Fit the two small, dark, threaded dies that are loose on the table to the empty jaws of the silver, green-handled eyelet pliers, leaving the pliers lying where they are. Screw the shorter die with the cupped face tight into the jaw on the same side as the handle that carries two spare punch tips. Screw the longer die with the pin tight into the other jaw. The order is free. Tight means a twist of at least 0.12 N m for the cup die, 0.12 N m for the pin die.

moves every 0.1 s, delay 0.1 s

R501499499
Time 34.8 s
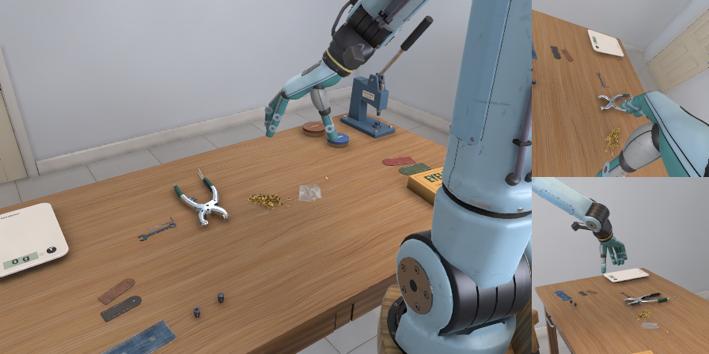C531 R516589440500600500402500521096t515488623i521606624m504606625r487607622l472604602e559492356

Rm500498500
Ri498500500m500481499r500489501l500498501
Ri496500500m500456485r500458494l502476507
Ri495500500m502446462r502437467l506446496
Rm502461457r503451448l507440468
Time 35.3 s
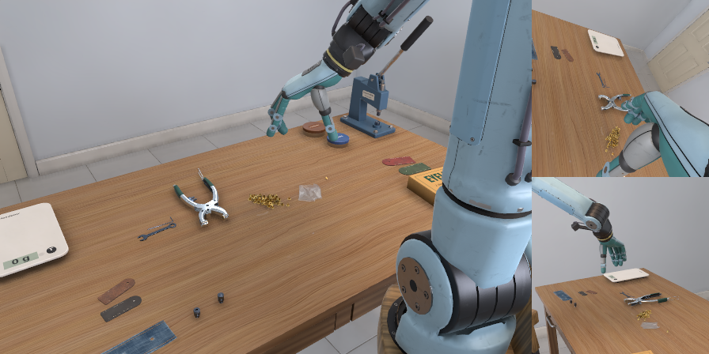C531 R516589440500600500402500521085t515488623i518605624m504571616r487575619l473588608e559492356

Ri498500500m502484470l505463455
Rl501490466
Rm500499494
Ri500499500m500500496r500501495l500501494
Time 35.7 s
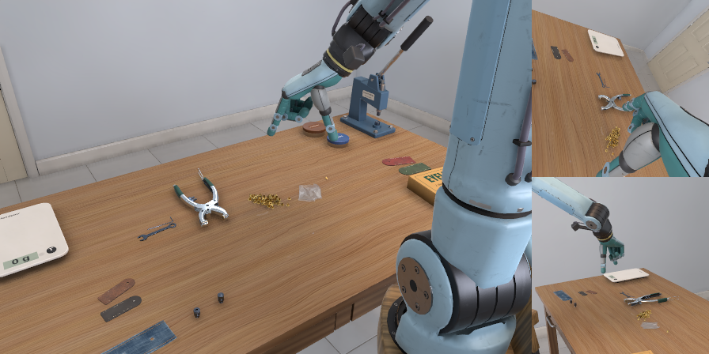C531 R516589440500600500402500521072t515488623i515605624m506544578r490539571l478538564e559492356

R496504494499498500500t500503501i500496501m500500497
R489511486497494501500t500505501i500496501
R479521475494489501500i500494501r500500499
R470529465492485501500t500504501i500492501
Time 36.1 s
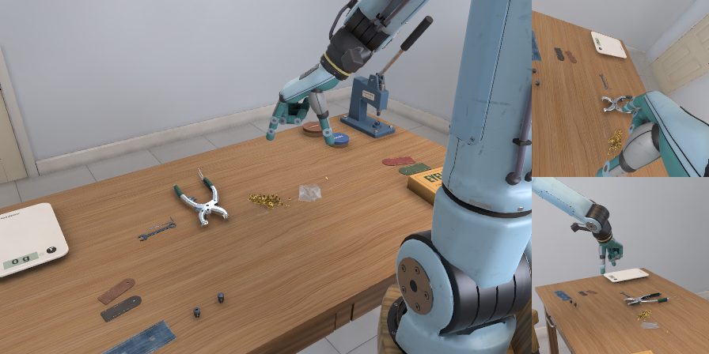C531 R514591438500600498402500518066t515492624i515601625m506544574r490540566l479539560e559492357

R464535458491482501500t500506500
R462538454490481501500i500495500
R461539452489480500500t500504500i500496500
R461539452489480499500t500505500i500496499
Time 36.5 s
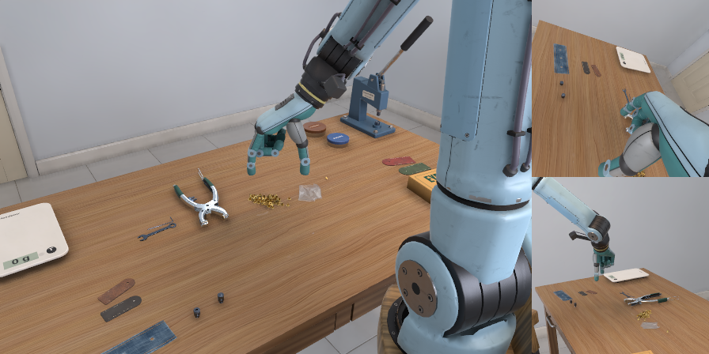C531 R503603425500599488400500499055t515498624i516592626m506544574r490540566l479539560e555492364

R460539452489480499500t500505500i500496496
R460539452489480499500t500504499i500495492
R463536456490482498500t500505495i500496492
R469531462492485498500t499505492i499496492
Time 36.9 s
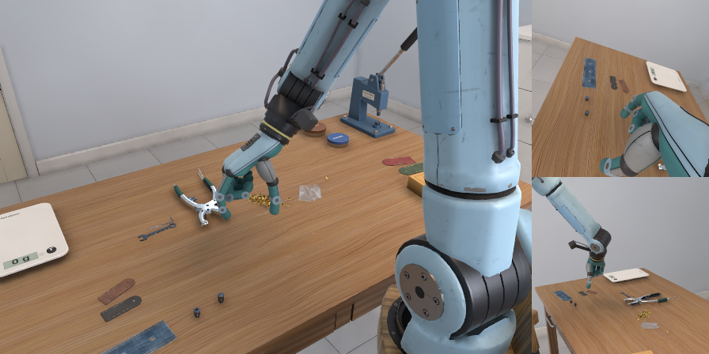C531 R490615409506597477403500476046t515504624i516585619m506544574r490540566l479539560e547495375

R478522473494489499500t499504493i499496492
Rt499504493i500495493
R495504493t501506492i501495495
Rt501505492i501495497
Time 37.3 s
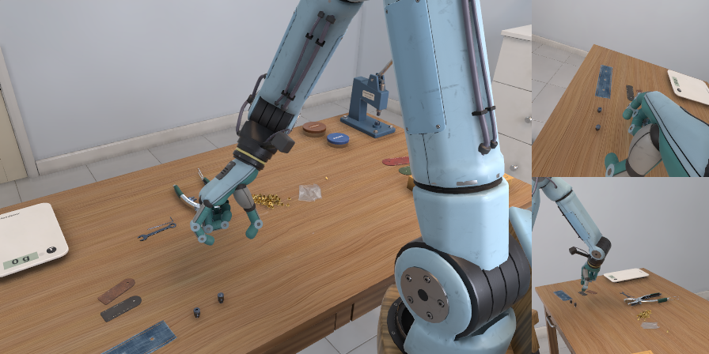C531 R483623400511595471406500465036t515510614i515579609m506544574r490540566l479539560e538499384

R500499499500500500500t501504494i501496499
Rt501504497i501496500
Rt501505498i501495500
Ri500495500
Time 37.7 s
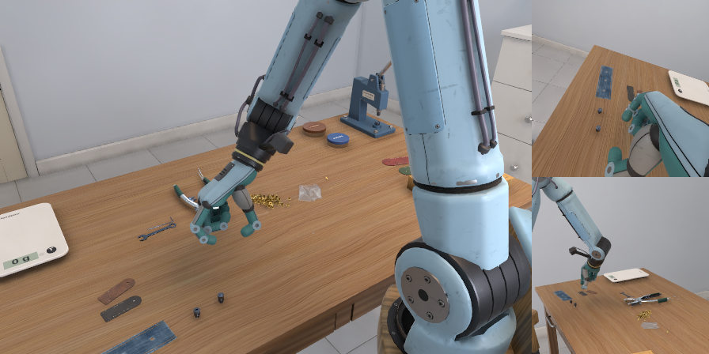C531 R483623400511595471407500464027t516517607i517574608m506544574r490540566l479539560e538499384

Rt500505500i500495500
Rt500504500i500495500
Ri500495500
Rt501502500i501495500
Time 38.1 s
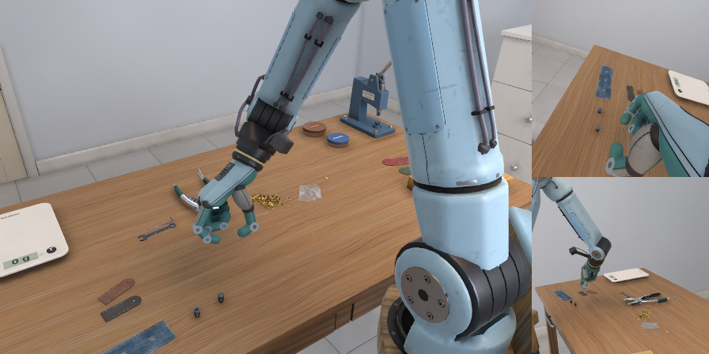C531 R483623400511595471407500464018t516522607i517567608m506544574r490540566l479539560e538499384

Rt501504500i501495500
Rt501504500i501495500
Rt500504500i500495500
Rt500504500i500495500
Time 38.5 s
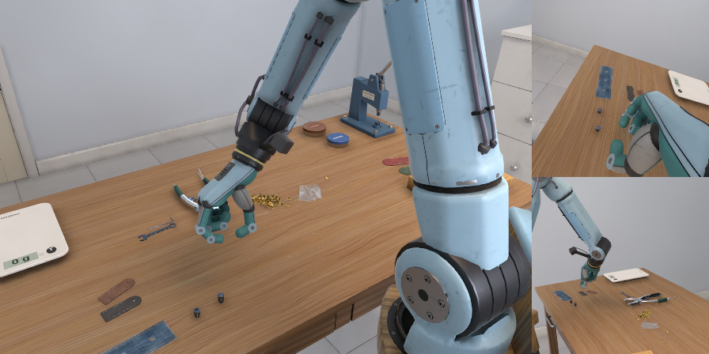C531 R483623400511595471407500464011t517526607i518561608m506544574r490540566l479539560e538499384

Rt500504500i500496500
R490506491505493502500t500504500
R473516477513481506500t500504500
R458526464519470511500t500504500e477507505
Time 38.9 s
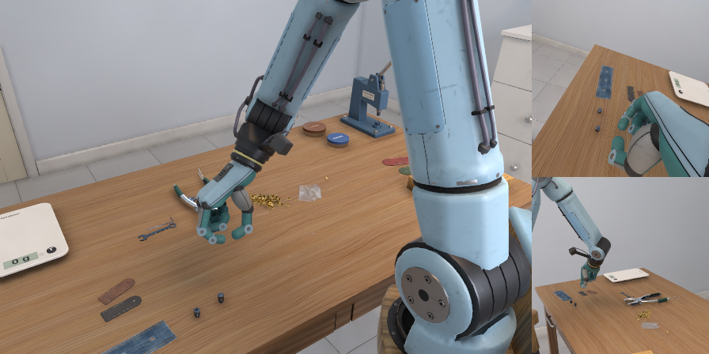C531 R481624399511596474408500461004t517532607i518557608m506544574r490540566l479539560e538499384

R450531458522464515500t500504500e472511509
R459526464518469513500t500504500
R474515477511480509500t501501498i501497498
Rt501506496i502492496m500500497r500500498l501501498
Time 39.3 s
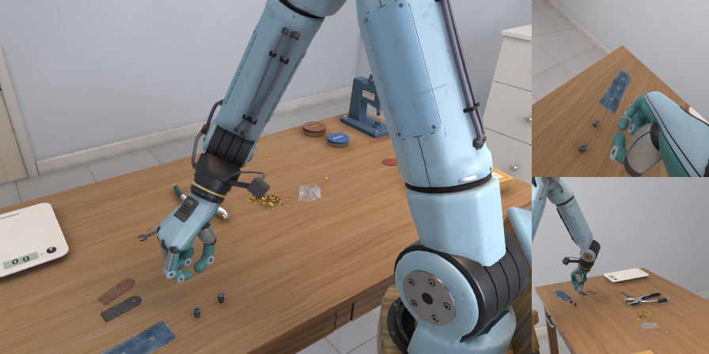C531 R467633389503600498427500432000t517536607i518557608m506544574r490540566l479539560e530502386

Rt500501500i500499500m500500501r499500500l501500500
R500500499t500502499i500498499m500499500r500500499l500500499
Rt499499502i499504502m500500501r500500501l500500501
hold
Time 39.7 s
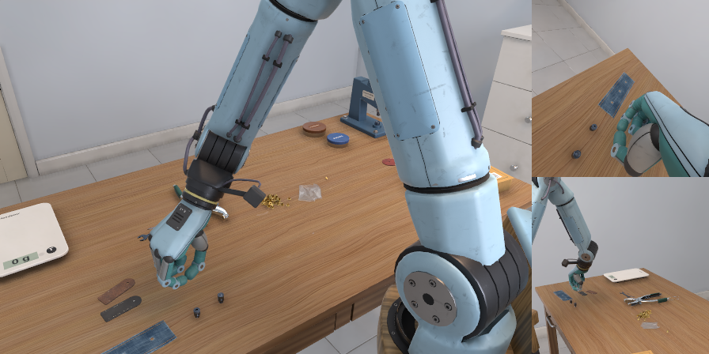C531 R465634387500600500430500428000t518539605i519553606m506543574r490540565l479539559e528503387

hold
hold
R501498500
hold
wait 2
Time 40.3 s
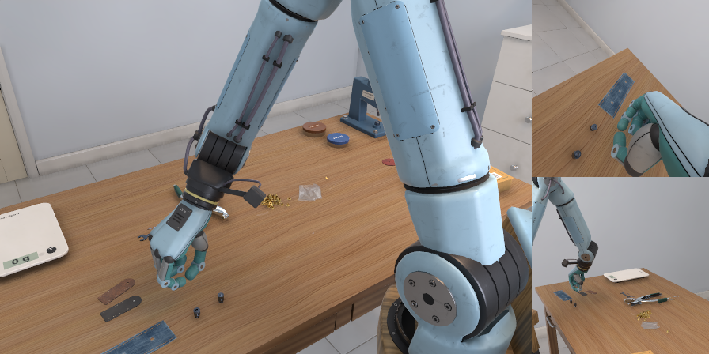C531 R465634387500600500430500428000t517538606i519556608m506544574r490540566l479539560e528503387

R502499499
R505503494
R509507489
R513512483
R516516480501500501500
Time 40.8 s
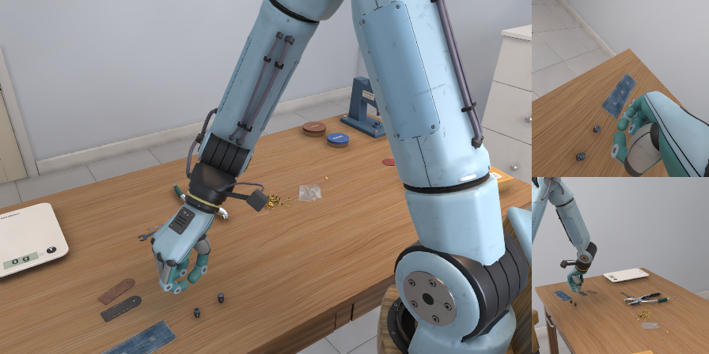C531 R466635386500600500430500428000t517538606i519556608m506544574r490540566l479539560e528503387

R518519479
R518520480
R512521486500500500500
R507520492
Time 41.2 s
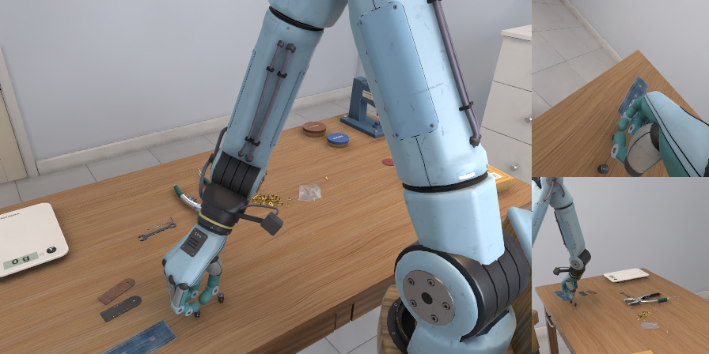C531 R472641379499600501430500428000t517538606i519556608m506544574r490540566l479539560e527503389

R501515498
R497508503
R493502507
R490499510
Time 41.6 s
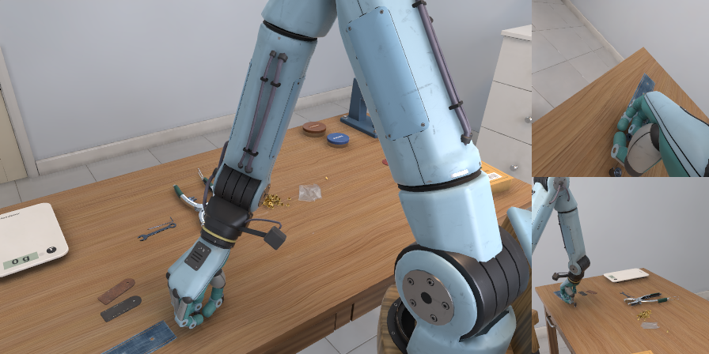C531 R472646379500600500430500428000t517538606i519556608m506544574r490540566l479539560e524507394

R492495508
R494491506t500498500i499502500
R491485509t500495500i499505500
R486482514t500492501i499508500
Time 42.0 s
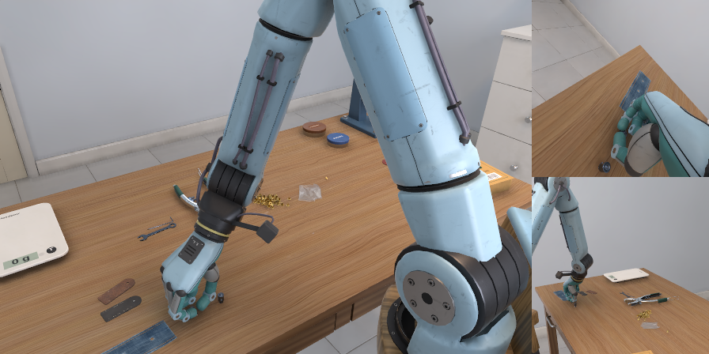C531 R469645381500600500430500428000t517537606i518557608m506544574r490540566l479539560e523507394

R481485520t500492500i499507500
R480491521
R486496516
R492498509
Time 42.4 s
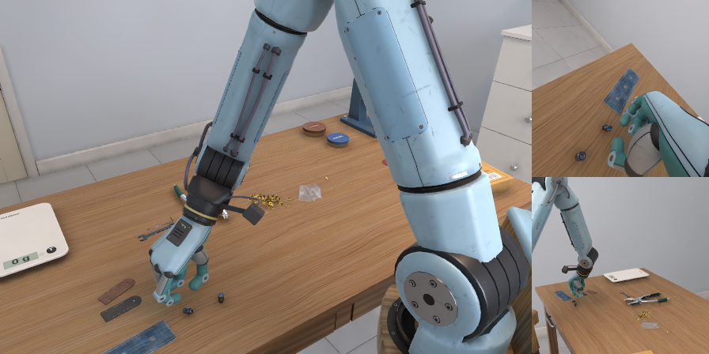C531 R463641387500600500430500428011t517528606i517565608m506544574r490540566l479539560e523506392

hold
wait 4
R501499499
R501499498e502500503
hold
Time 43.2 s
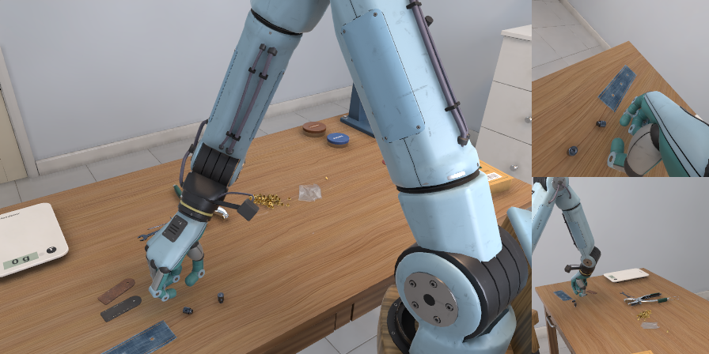C531 R462641389500600500430500428011t517528606i517565608m506544574r490540566l479539560e522507392

hold
hold
hold
R501499496499497501500t500497500i500504500
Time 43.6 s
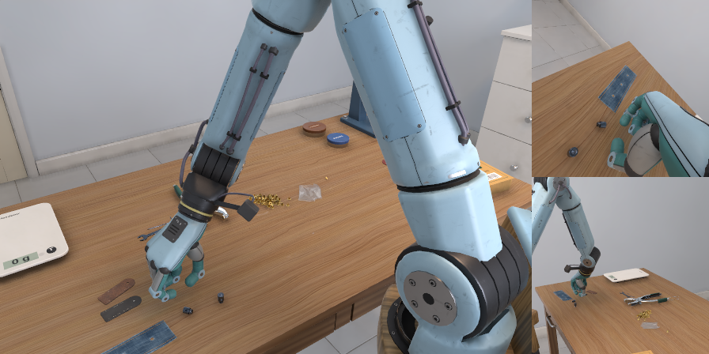C531 R462641389500600500430500428011t517528606i517565608m506544574r490540566l479539560e523507393

R501499493498493502500t499493501i499507500
R501499489496488503500
R502500486495484504500t499496500
R502500484494482504500t500499499
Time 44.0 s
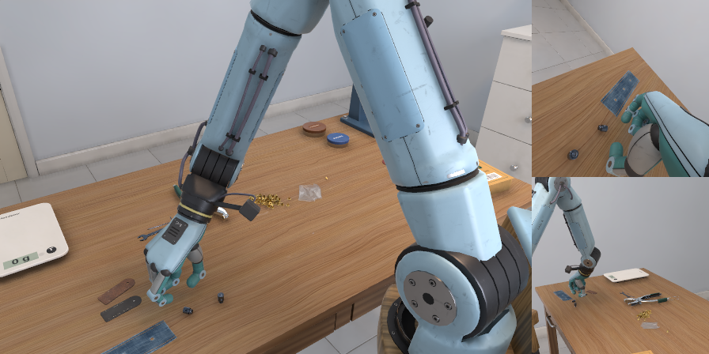C531 R462641386498600498436497423021t516522607i517572608m506544574r490540566l479539560e522507394

R503500484493481504500
R502500484493481504500
R502500484493481504500
R502500483493482503500
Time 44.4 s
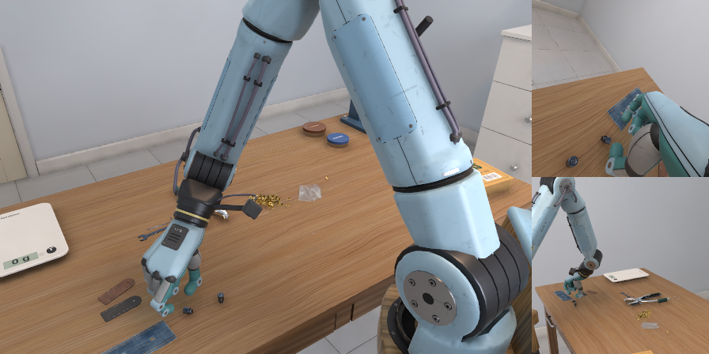C531 R462641381494599490454488412021t516521606i517572608m506544574r490540566l479539560e520510397

R501500484493482503500
R501500485493484502500
R501501488494486502500
R501504492496491501500
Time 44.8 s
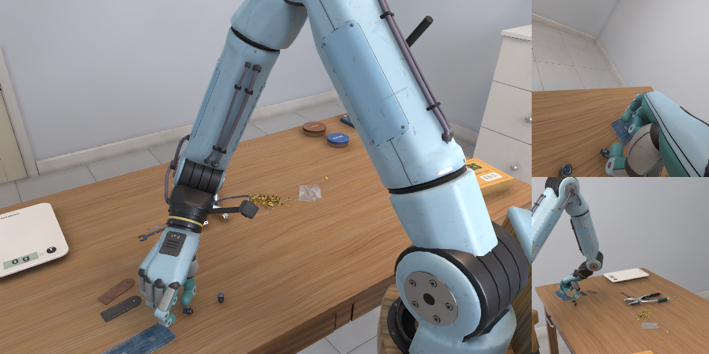C531 R463641376494598481472480406021t516521606i517572608m506544574r490540566l479539560e516514400

R501509495e493510510
R501511498e494510510
R501511499e495509509
R500507498e496506506
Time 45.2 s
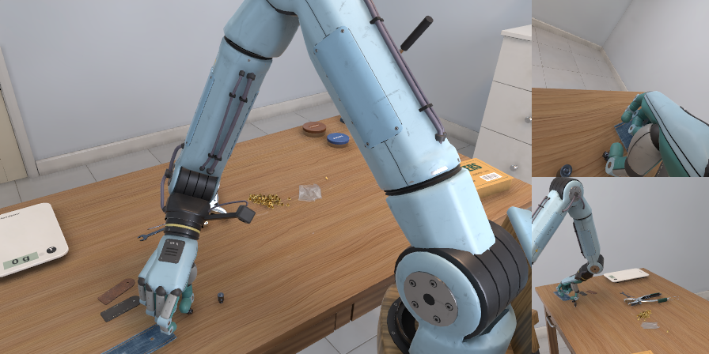C531 R463644374495597478478477405021t516521606i517572608m506544574r490540566l479539560e513517403

R500504497
R500501497t500498502
R500497497t501497502
R500492498t501497503
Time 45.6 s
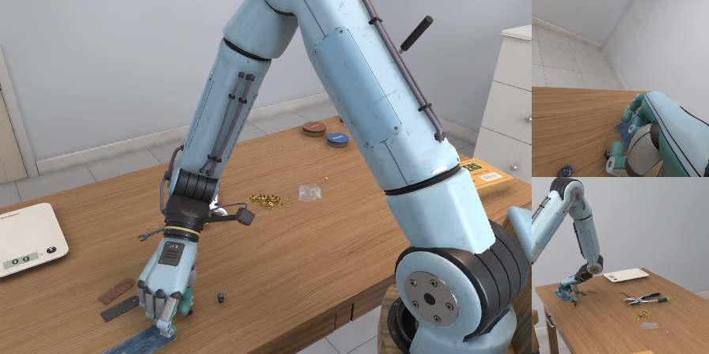C531 R463645374495598479478478405020t516523605i517572608m506544574r490540566l479539560e512517403

R500489499500500500500t500500502i500498500
R498488506504500499500t501505500i501495500
R494490512508500498500i501495500
R491493517511500498500t500505499i500496500
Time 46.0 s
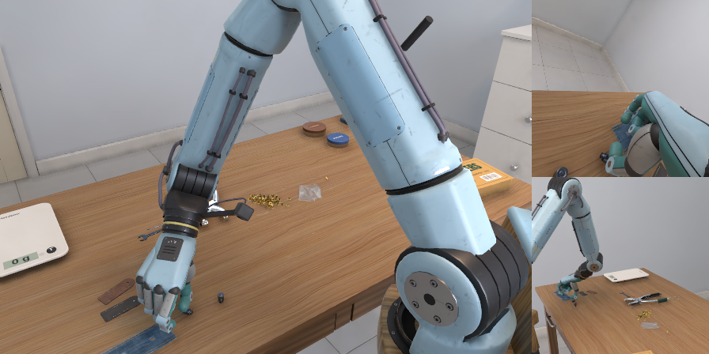C531 R462642375496598480478480405018t517524607i517569608m506544574r490540566l479539560e513516401

R490495519512500497500i500498500
R490495519513500497500
R490495518513500497500t500499500
R493496513510500498500t500502499i501495498m500500499r500500499l500500499
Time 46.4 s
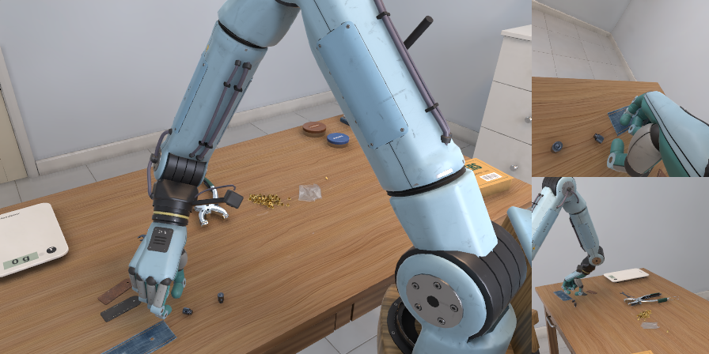C531 R459641381499600493478493403013t517527606i517566608m506543574r490540566l479539560e513513396

Rt500499500i500499500m500500501r500499500l501500500
Rt500501500i500499500m500500501r500499500l501500500
Ri499502500r500500501l500500501
Ri500501500r500501500
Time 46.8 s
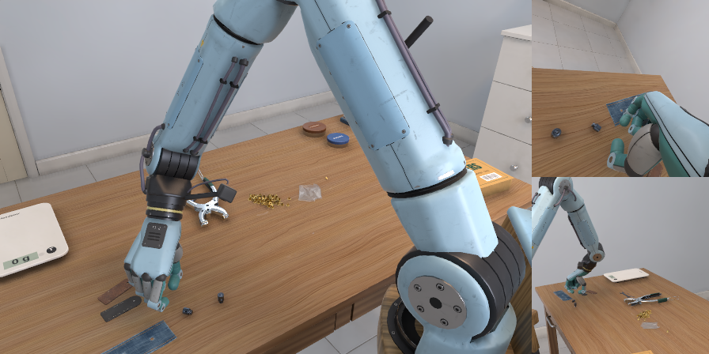C531 R457640384500600500477500403011t517528606i517565608m506543574r490540566l479539560e512512393

hold
R505501498
R511506496500501500500
R517510494
R520512494500502501500
R518510494
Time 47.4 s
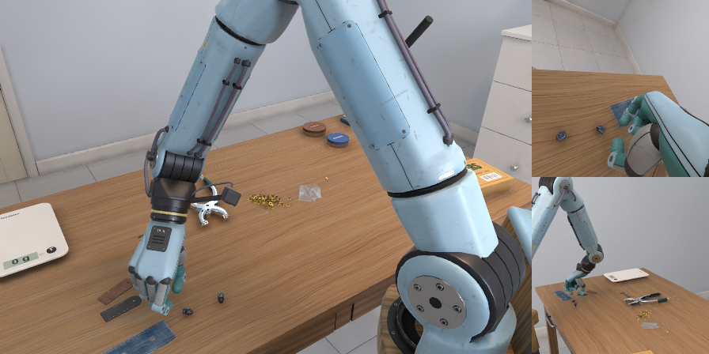C531 R460642383500600500477500403011t517528606i518565608m506543574r490540566l479539560e513511393

R512506496
R505502498500500500500
R502500499
hold
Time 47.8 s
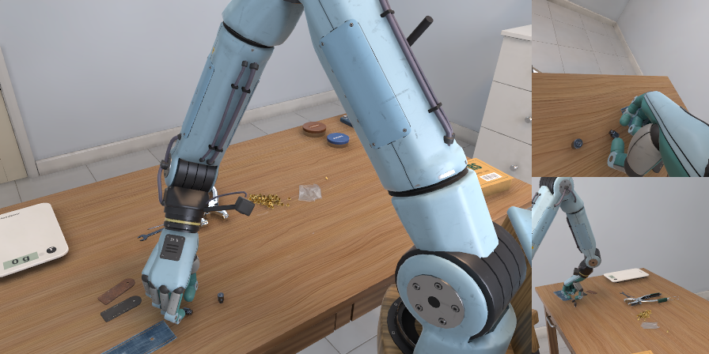C531 R464644382499600500476500403011t517528606i518565608m506543574r490540566l479539560e514511394

hold
R500505499e498505507
R500511499
R500511500500501500500
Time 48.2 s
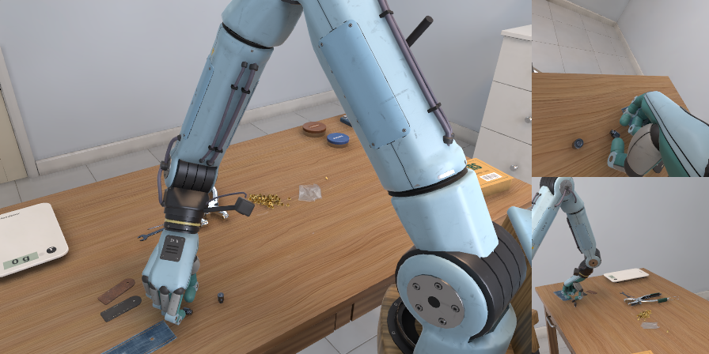C531 R464645382500600500476500403011t517528606i518565608m506543574r490540566l479539560e514512394

hold
hold
R501499499500500500500
R501499499
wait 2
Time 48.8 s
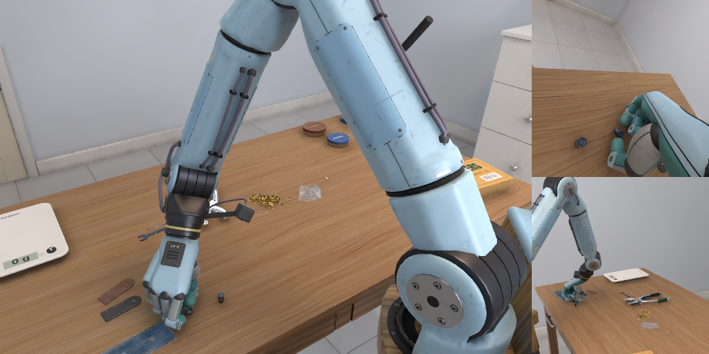C531 R464648382500600500475500403011t517528606i518565608m506543574r490540566l479539560e512514397

R501500500
hold
R501501500
R501502499
R500502499
R500502499
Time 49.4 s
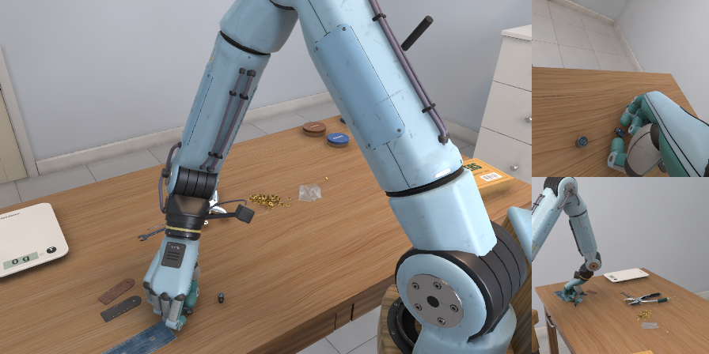C531 R464648382500600500475500403011t517528606i518565607m506543574r490540566l479539560e512514397

R501499500
hold
Ri499501501
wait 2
R500499499
Rt501502500i500499501
Rt500505500i500495500
hold
Rt500503500i501495500
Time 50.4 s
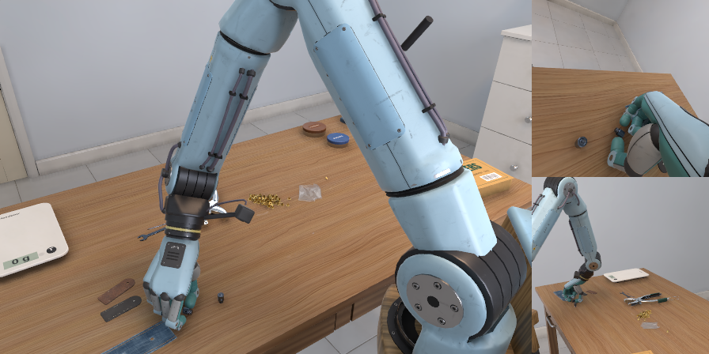C531 R464648382500600500475500403008t517530606i518564608m506543574r490540566l479539560e512514397

Rt500502500i500495500
Ri500495500
Rt500502500i500495500
Rt501500500i500499500
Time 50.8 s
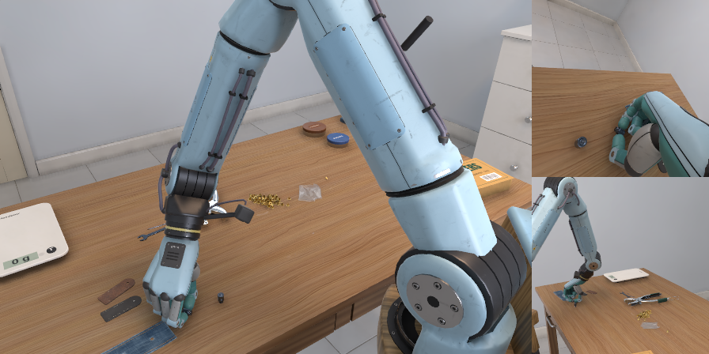C531 R464648382500600500475500403002t517534606i518558608m506543574r490540566l479539560e512514397

R501500500t500501499i500499499m500500499r500500499l500500499
Rt501503498i501497498m500500497r500500497l501500497
hold
Rt500503499i500496499m500500497r500500497l501500497
